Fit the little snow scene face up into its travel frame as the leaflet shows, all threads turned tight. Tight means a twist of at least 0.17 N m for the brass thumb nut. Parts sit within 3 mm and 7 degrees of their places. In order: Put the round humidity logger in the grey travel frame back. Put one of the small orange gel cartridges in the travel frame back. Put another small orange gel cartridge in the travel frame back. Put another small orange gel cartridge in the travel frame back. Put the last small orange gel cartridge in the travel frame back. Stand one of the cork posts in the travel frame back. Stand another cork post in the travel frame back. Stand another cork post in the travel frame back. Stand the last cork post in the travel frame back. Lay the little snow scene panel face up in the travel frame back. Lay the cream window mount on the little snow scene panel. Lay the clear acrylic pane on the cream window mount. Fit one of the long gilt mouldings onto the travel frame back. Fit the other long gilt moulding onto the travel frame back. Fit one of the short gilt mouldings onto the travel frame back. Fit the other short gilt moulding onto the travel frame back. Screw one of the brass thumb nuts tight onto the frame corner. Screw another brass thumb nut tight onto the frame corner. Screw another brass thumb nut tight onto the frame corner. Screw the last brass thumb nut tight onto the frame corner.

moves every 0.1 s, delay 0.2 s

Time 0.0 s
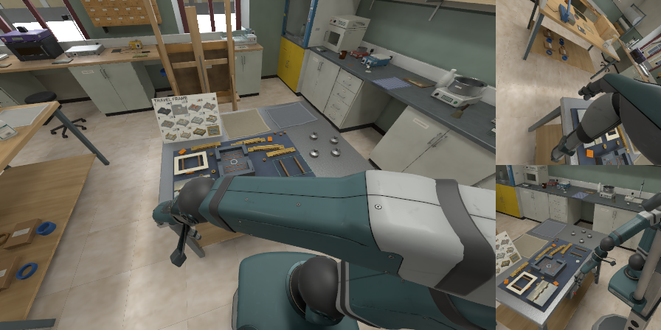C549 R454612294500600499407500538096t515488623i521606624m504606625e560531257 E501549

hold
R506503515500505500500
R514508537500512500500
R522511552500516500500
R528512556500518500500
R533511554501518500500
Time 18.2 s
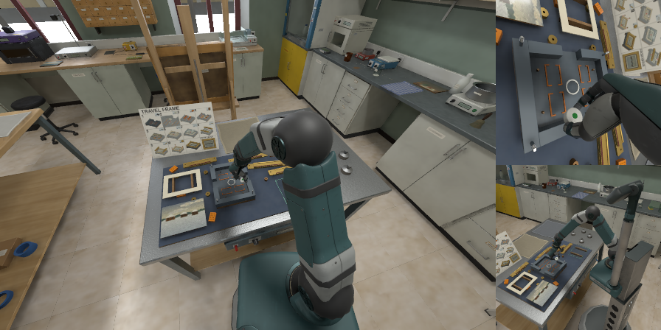C549 R491667376527596490436526573016t515525624i515566625m507545563e524545307 E501549

R480509511506529522500
R482515510505526522500
R488524507503517516500
R494530504502509509500t502508499m500500499
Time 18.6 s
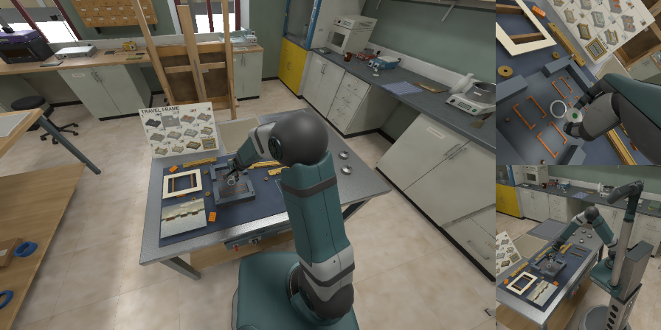C549 R481671381492600494468503595016t515525624i515566625m507545563e522548310 E501549

R498521501
R500508500
hold
hold
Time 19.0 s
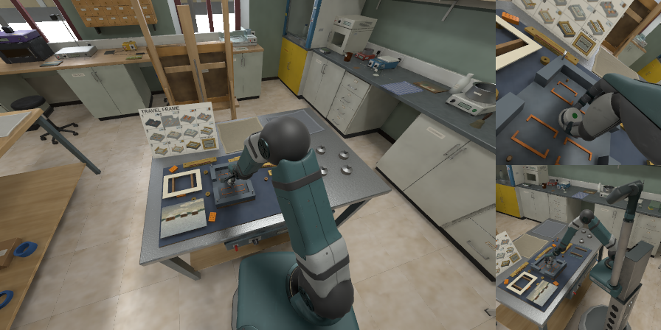C549 R479679382484599497476499597015t516525624i515566625m507545563e519553315 E501549

R500503500
R499505500500499499500
R499504501
R500501501t500506499i501495499
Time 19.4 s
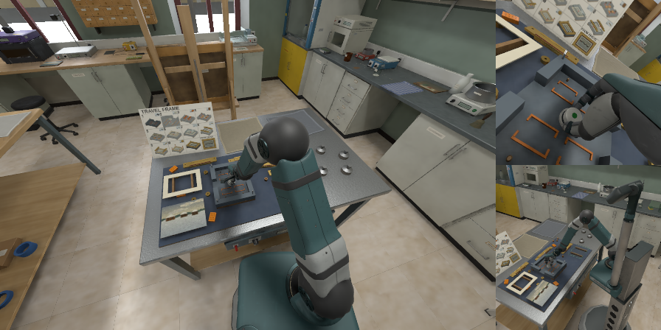C549 R479680382484599497475499597015t516525625i515566625m507545562e519554316 E501549

Rt500502500i500498500
Rt500499500i500501500
Rt500497500i500503500
Rt500495500i500505500
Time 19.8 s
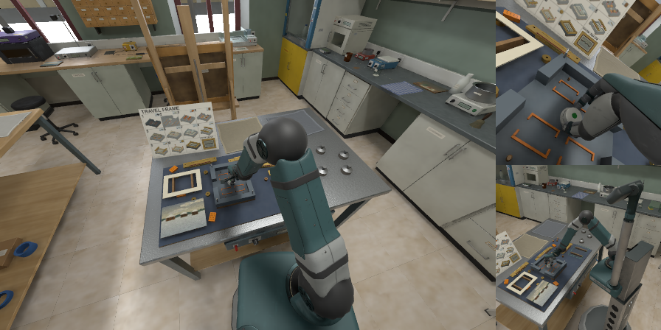C549 R479680383485599497475499597016t516524625i515567625m507545562e518554316 E501549

hold
hold
hold
Rm500499502
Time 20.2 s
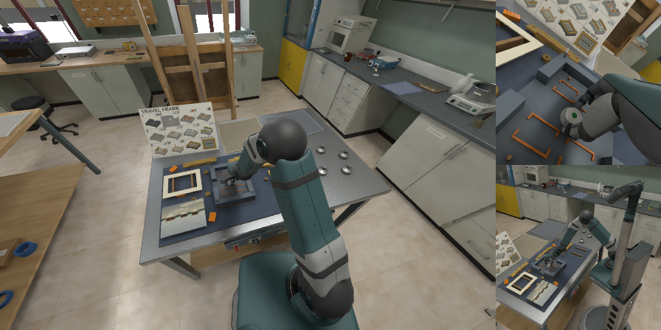C549 R479681383485599497475499597024t516520625i515572625m507545562e518554316 E501549

Rt499500500i500501500m500499506
hold
Rt499501500m500500506
Rm500500506
R500499500
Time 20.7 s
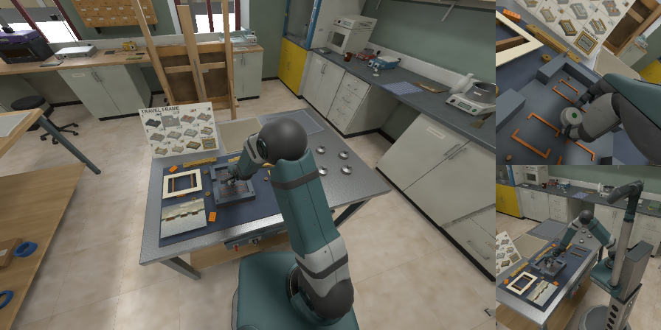C549 R479681383485599497475499597024t516520625i515573625m507544568e518554316 E501549

R500492500
R499484499500499499500t500505500i500496500m500500502
R494476498501493496500t500505499m500500501
R488474497501486491500t500504500
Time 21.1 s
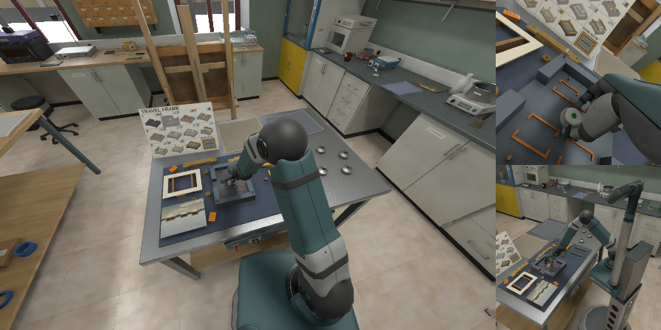C549 R479677383485599497474499597022t515521625i515572625m507544574e519552314 E501549

R480483496501478486500t500504499i500497499
R475496493501472483500t500499500i500499500
R473503492501470482500t500499500
R473503492501469483500
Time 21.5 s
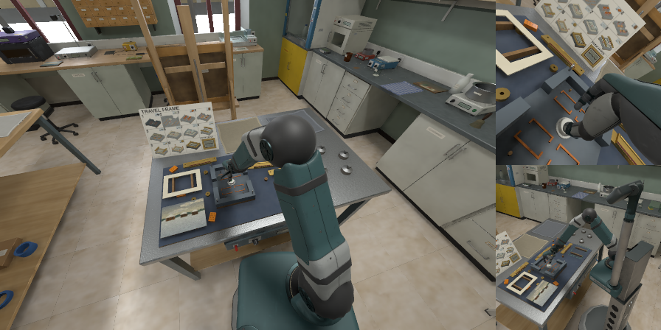C549 R474670381501600497452504587015t515526624i515568625m507543574e517550310 E501549

R473502491502468484500
R473503491502468485500
R474503491502468485500
R474503491501467485500
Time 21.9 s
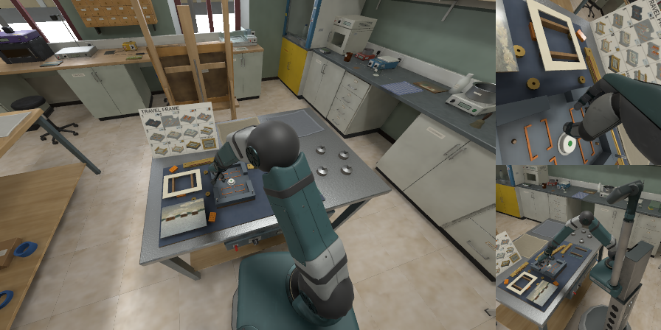C549 R462672378528596507417521552016t515525624i515569625m507543574e510553311 E501549

R475503490501467486500
R475503490501467487500
R476504490501467488500
R476504491501467488500
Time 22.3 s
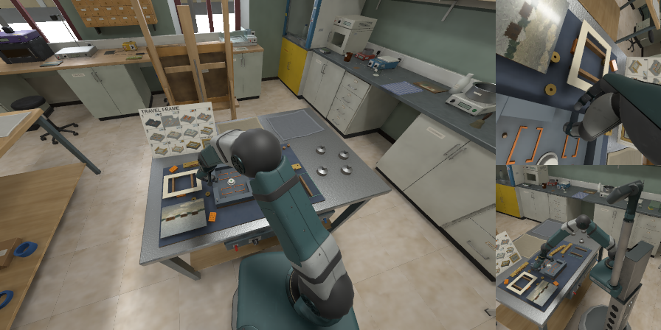C549 R452673375540588527408539509016t515525624i515569625m507543574e503558311 E501549

R476503491501466489500
R477503490500466489500
R477503491499466489500
R477503492499466490500
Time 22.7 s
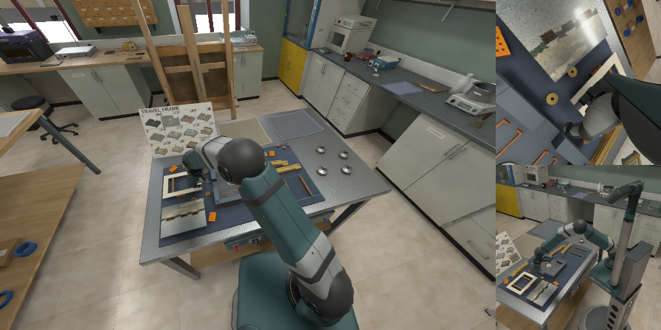C549 R443674372537581545420553471016t515525624i515569625m507543574e496564310 E501549

R477503492499466491500
R478502492498466491500
R478502492498465491500
R478503493497465492500
